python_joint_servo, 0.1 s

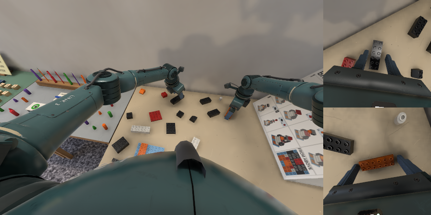R joints 82 25 -122 41 113 -61 -48, 599 -307 14, 0 0 -100, 87 -49 1, 110. L joints 74 3 -93 40 84 -51 -4, 648 6 51, 30 -27 -92, -66 -75 1, 49. Torso joints 395. Base. Head 10 50. Camera 105 13 558, 63 11 -76, 17 -99 0
right.servo_j([1.429, 0.437, -2.137, 0.720, 1.981, -1.067, -0.842])
right.gripper.move(0.110)
left.servo_j([1.283, 0.059, -1.618, 0.706, 1.468, -0.898, -0.067])
left.gripper.move(0.049)
torso.move(0.395)
base.move(0.000, 0.000, 0.000)
head.move(0.172, 0.871)

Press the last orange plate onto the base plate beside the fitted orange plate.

right.gripper.move(0.070)
